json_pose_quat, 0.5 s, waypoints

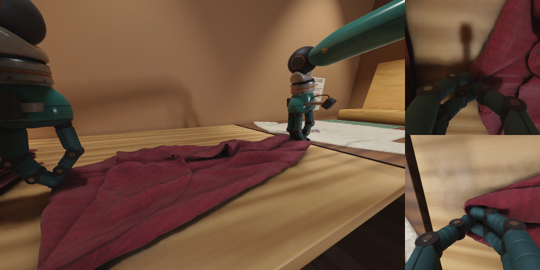R 632 -334 47, 8 -22 -97, -36 90 -23, 0, tips 0 -7 146, 12 5 147, -12 4 147. L 397 256 41, 0 0 -100, 38 -93 0, 0, tips 0 4 146, 12 -8 147, -12 4 145. Base. Head 0 14. Camera 190 0 165, 97 0 -24, 0 -100 0
{"right": {"position": [0.632, -0.334, 0.047], "rotation": [0.021, -0.188, 0.975, -0.115], "gripper": 0.000, "thumb": [0.000, -0.007, 0.146], "index": [0.012, 0.005, 0.147], "middle": [-0.012, 0.004, 0.147]}, "left": {"position": [0.397, 0.256, 0.041], "rotation": [0.002, 0.981, 0.192, 0.001], "gripper": 0.000, "thumb": [0.000, 0.004, 0.146], "index": [0.012, -0.008, 0.147], "middle": [-0.012, 0.004, 0.145]}, "base": [0.000, 0.000, 0.000], "head": [0.001, 0.244]}

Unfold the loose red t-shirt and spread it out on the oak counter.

{"right": {"position": [0.625, -0.303, 0.040], "rotation": [0.016, -0.189, 0.977, -0.095], "thumb": [0.000, 0.021, 0.128], "index": [0.012, -0.016, 0.135], "middle": [-0.012, -0.017, 0.135]}, "left": {"position": [0.390, 0.282, 0.045], "rotation": [0.002, 0.981, 0.193, 0.001], "thumb": [0.000, -0.023, 0.128], "index": [0.012, 0.015, 0.135], "middle": [-0.012, 0.020, 0.134]}, "head": [0.001, 0.241]}
